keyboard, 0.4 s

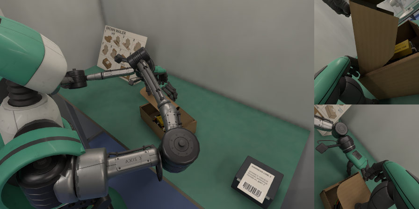R -38 467 695, 3 100 4, 42 -5 90, 66, tips 15 6 125, 21 87 125, 4 87 125, -12 88 122, -28 89 109. L 22 621 789, 40 87 -30, -70 50 51, 70, tips 15 -5 125, 20 -90 126, 4 -89 125, -13 -90 122, -27 -90 109. Base. Camera 668, -3 63 77, 100 5 0

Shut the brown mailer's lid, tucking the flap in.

R> a14 f31 s12 i12 l6 x1 L> x1
